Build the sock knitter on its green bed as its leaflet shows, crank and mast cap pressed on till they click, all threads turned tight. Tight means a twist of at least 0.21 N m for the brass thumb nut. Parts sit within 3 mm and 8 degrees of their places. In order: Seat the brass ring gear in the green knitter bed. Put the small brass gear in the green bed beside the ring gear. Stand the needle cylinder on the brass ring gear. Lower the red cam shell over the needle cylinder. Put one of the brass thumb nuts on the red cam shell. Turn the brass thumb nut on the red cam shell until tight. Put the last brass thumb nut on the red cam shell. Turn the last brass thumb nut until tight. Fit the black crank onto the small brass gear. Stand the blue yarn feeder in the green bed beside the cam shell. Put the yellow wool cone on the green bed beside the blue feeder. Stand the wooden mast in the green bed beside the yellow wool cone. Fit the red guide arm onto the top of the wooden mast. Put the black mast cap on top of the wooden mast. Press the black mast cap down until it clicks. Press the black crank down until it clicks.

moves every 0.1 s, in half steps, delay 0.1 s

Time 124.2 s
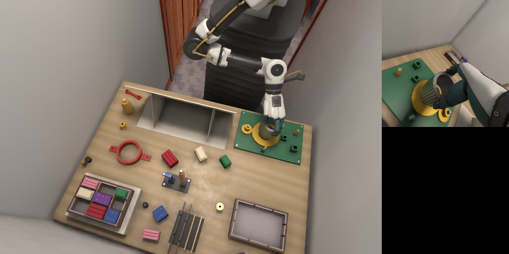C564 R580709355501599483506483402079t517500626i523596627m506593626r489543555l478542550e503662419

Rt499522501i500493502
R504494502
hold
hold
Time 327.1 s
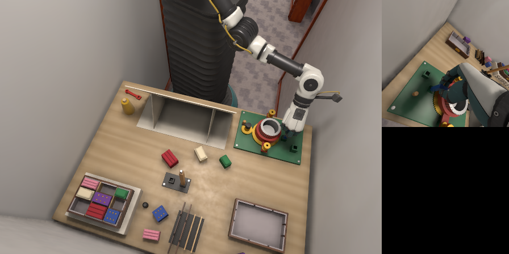C564 R597713348503600508469508405007t516534624i524556626m507557625r490543555l478542550e546657425

hold
hold
Rt501508497i499495498m499496498
Rt500499500i500499500m500499500
Rt500498500i500502500m500502500
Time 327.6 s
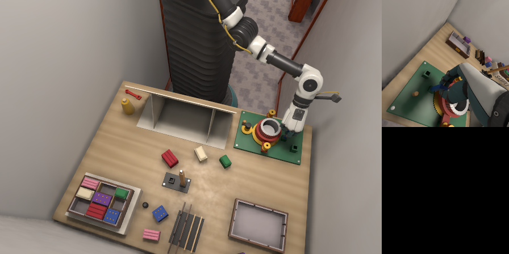C564 R597713348503600508469508405008t515533624i525556626m507557625r490543555l478542550e546657425

Rt500497500i500504500m500505500
Rt500493500i501511500m500510500r500499502l500499501
Rt500493500i499510499r500498506l501498505
Rt500498501i499506500m500505500r500499504l500499504
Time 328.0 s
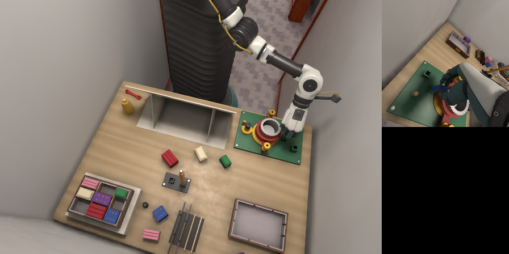C564 R597713348503600508469508405020t515528624i525563626m507564625r490542557l478541551e546657425

Rt500501500r500497504l501498504
Rr500499505l500499504
Rl501499504
Rl500500503
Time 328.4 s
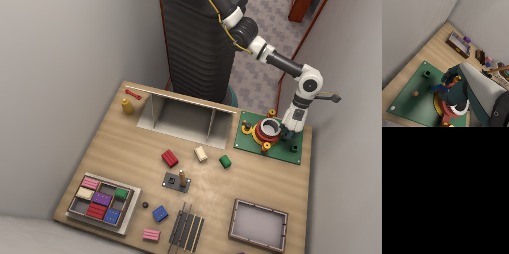C564 R597713348503600508469508405024t515527624i524567626m507567625r490540564l479539558e546657425

Rr500500502
Rl500500501
hold
R501486502
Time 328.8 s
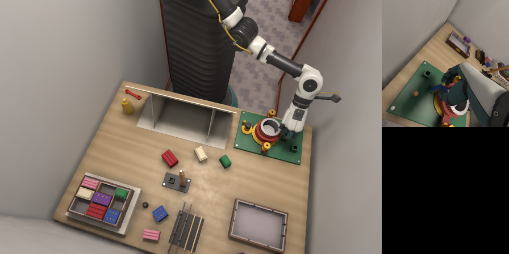C564 R597713348503600508469508405024t515528624i524567626m507567625r490540566l479539559e546657425

R501470502t500498501i500501500m500501500
R492450496t500496501i500503500m500503500
R477436489498500501500t500499500i500501500m500501500
R456434471494500502500t500494500i500506500m500506500
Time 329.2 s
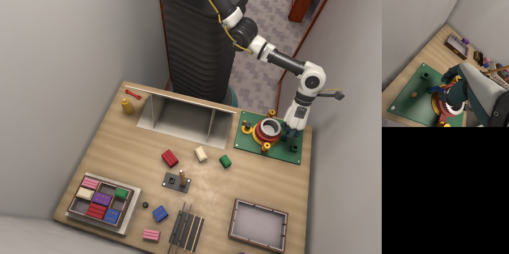C564 R596706347503600508469508405028t515525625i524568626m507568625r490540566l479539559e545657425

R437446452492498503500t500498500i500502500m500502500
R426452439491496505500t500490500i500510500m499510500
R427450436487492506500t500496500i500504500m499504500
R442440435486484509500t500490500i500510500m500510500
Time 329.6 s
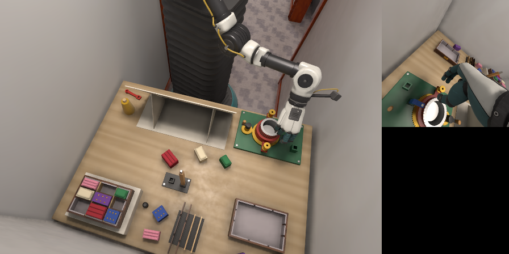C564 R584695337501600502470502404041t515519625i524575626m506575626r490540566l479539559e538659420

R459432436487478511500t500491500i500508500m500508500
R471424434489478512500
R475428434490482514500
R477442445494488513500
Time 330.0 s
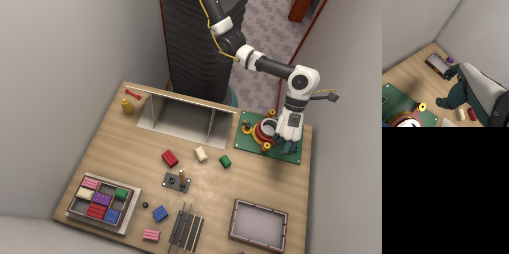C564 R575682322493600493485492401059t515510625i524584626m506584626r490540566l479539559e533657412

R480462460497494510500m500501500
R487478479498498505500
hold
hold
